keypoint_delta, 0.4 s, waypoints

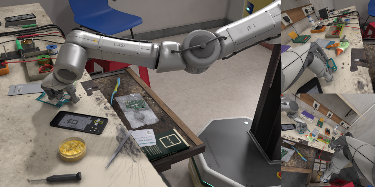R -30 294 1083, 0 100 0, -99 0 -13, 104, tips 9 -10 133, 25 112 135, 7 113 135, -11 113 131. L -239 551 795, 14 96 26, 89 -1 -45, 19, tips 16 -26 122, 17 -76 123, 7 -47 75, -11 -44 67. Camera 1323, 1 55 83, 100 -1 0

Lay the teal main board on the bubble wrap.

R501500500499500501499499501 L506472501486499506512499493t500496499i500504499m500500498r500499498
